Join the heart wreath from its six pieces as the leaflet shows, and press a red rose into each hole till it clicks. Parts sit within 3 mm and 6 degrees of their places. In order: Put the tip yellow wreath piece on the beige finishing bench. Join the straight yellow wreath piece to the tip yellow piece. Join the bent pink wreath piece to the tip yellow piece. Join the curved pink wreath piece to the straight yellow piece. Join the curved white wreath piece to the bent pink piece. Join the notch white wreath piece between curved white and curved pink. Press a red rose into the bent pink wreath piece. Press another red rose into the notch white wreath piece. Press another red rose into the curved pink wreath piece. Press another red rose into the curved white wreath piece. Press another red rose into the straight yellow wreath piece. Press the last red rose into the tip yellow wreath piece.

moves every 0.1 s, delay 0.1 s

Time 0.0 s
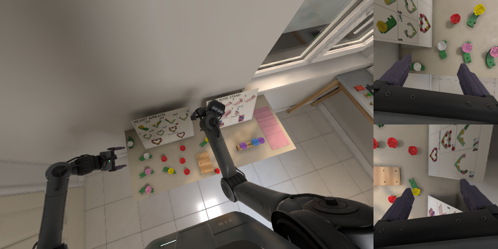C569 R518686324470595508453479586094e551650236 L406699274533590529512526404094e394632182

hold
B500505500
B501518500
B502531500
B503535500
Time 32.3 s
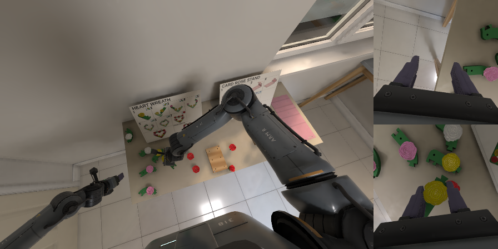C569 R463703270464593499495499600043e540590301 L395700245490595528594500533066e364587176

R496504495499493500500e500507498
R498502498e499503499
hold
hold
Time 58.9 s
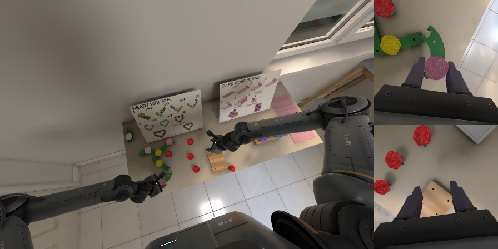C569 R534700290473595513544500590056e614588289 L462705239525596513546500411043e376601223

L506500502500518500500
L505500503500517500500
L504500503500512500500
L503500502500507500500
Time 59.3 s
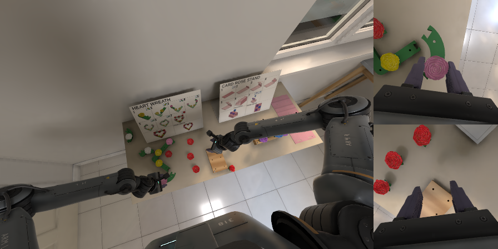C569 R534700290473595513544500590056e614588289 L464705241528596506520500402043e378600229

L503499501
hold
L500500500
hold
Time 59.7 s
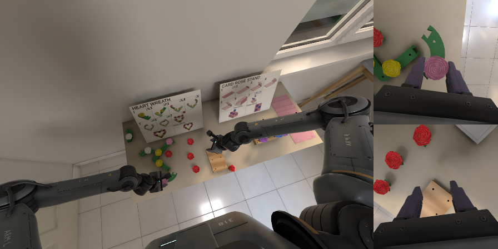C569 R534700290473595513544500590056e614588289 L465705241528596504514500401043e380600231

L501500501
L506502507e506500510
L512504514500501500500
L516505519
L517505520
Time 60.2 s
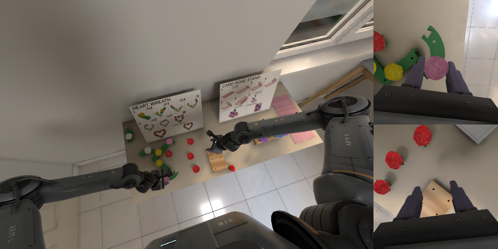C569 R534700290473595513544500590056e614588289 L468706244528596504514500401043e383600235

L516508517
L513511514
L507514508
L502515503
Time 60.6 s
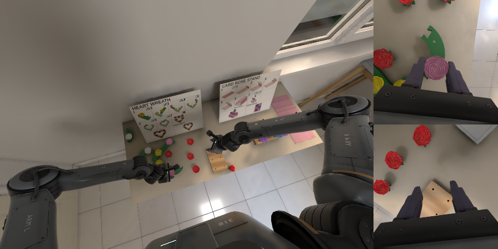C569 R534700290473595513544500590056e614588289 L475710252528596504513500401043e390604242

L499512499
L499508500
L500506500
L500505500
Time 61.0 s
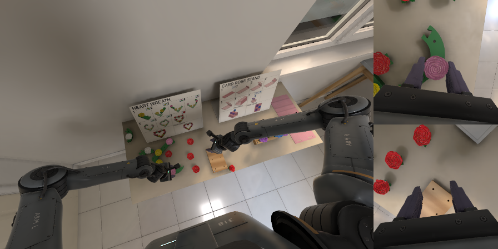C569 R534700290473595513544500590056e614588289 L475715253528596504514500401043e392607241

L500504500
L500503500
L500502500
hold
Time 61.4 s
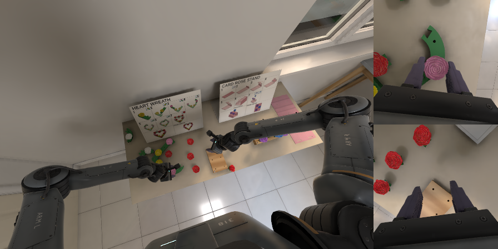C569 R534700290473595513544500590056e614588289 L475717253528596504513500401043e393608241

hold
L500502500500501500500
L500505500
L500505500
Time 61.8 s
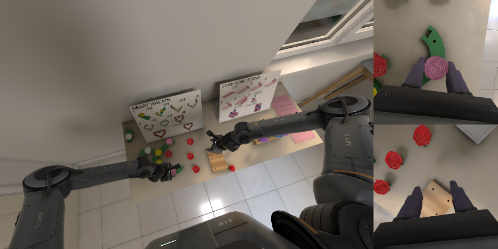C569 R534700290473595513544500590056e614588289 L475718253528596504513500401043e393608241

L500503500
hold
hold
L500501500500501501523
hold
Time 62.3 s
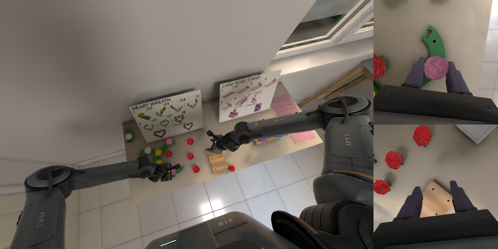C569 R534700290473595513544500590056e614588289 L475719253528596503513500401043e393609241

L500501500500500500500
hold
hold
L500500500
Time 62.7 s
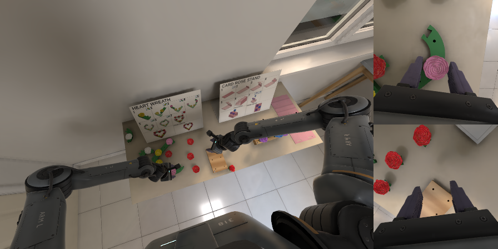C569 R534700290473595513544500590056e614588289 L475719253528596503512500401059e394609241

hold
hold
R508500502500504500500 L499488501500498500500
R517500505500508500500e515500488 L497477503500494500500
R523500507500511500500e521501482 L488475510500488499500
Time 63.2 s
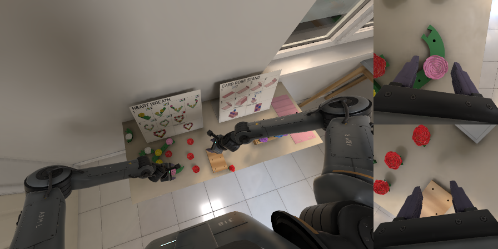C569 R535700290474595514546500589056e615587288 L475717253528596504513500401066e393608241

R526500508500513500500e521498482 L476479517500484499500
R522500507500511500500e515497486 L468488524501482499500
R516500506500508500500 L465497527501482499500
R510500503 L464500528500482498500
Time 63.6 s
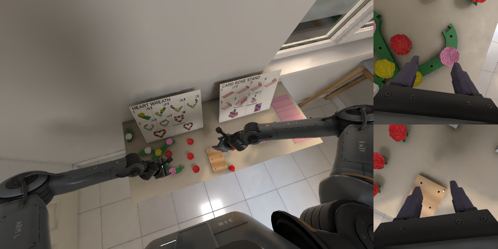C569 R545700294476596518561500580056e623587281 L465708260527596511535500406066e384601236

R505500502500502500500 L463500528500482498500
L463500528501482499500
L463500527501482500500
L463500527501482500500
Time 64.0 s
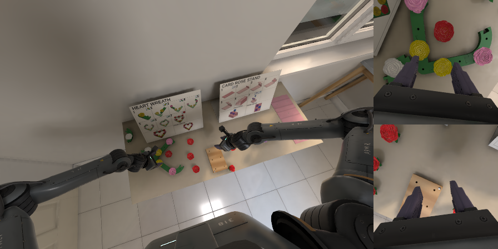C569 R548700295477595519564500577056e625586279 L449708273526595519560500420066e378598229

L463500528501482499500e494495493
L463500527501482499500e495495495
L463499527502482499500e496496496
L463500527502482500500
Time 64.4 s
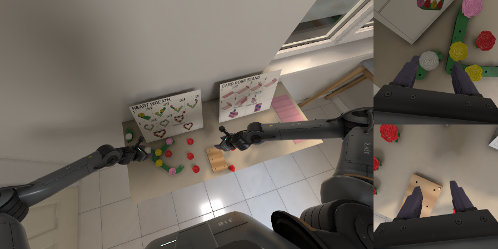C569 R548700295477596519564500577056e625586279 L433708285520594526580499440066e375596226

L463500527501482500500
L463500527501482500500
L462500527501482500500
L463500526502482500500
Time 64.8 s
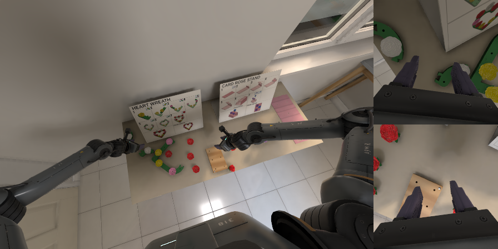C569 R548700295477595519564500577056e625586279 L416708297512594533593500464066e374595225

L465500525502482500500
L470500521501485500500
L477499517501489500500
L486499511501493500500
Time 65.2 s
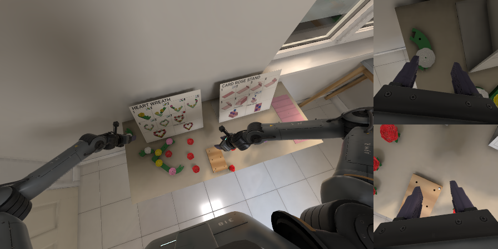C569 R548700295477596519564500577056e625586279 L401708308504593537599500490066e376597227

L493500505
L497500501
hold
hold
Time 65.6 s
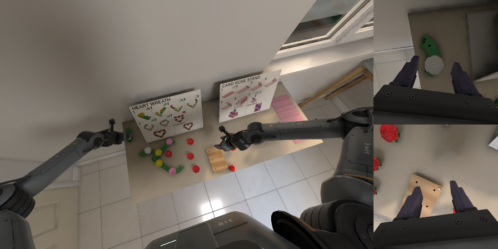C569 R548700295477596519564500577056e625586279 L396708311502593537600500496066e377597228

hold
L500510500
L500519500
L502522499
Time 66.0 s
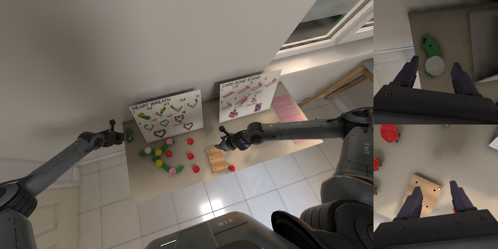C569 R548700295477595519564500577056e625586279 L396711311502593537600500496066e377598229

L501520500
L500514499
L500507500
hold
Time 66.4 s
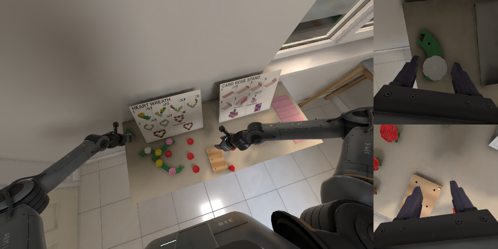C569 R548700295477596519564500577056e625586279 L397718311502593538600500496066e381603230

L500501500
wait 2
L500500500500500500460
L500500500500500500460
L500500500500500500460
hold
